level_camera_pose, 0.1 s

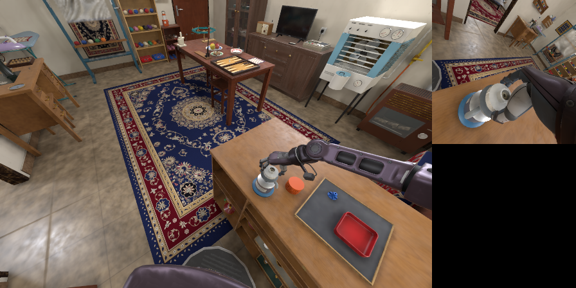R 227 521 311, 0 100 0, -90 0 44, 60, tips 9 4 104, 22 76 108, 8 76 105, -8 35 47, -18 35 42. Base. Camera 670, 0 75 66, 100 0 0
R557630328500600500410500544060t500500500i500500500m500500500r500500500l500500500 B500500500

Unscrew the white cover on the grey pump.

R556628328500600500410500544077t503490500i498510497m498504500r500499505l501498504
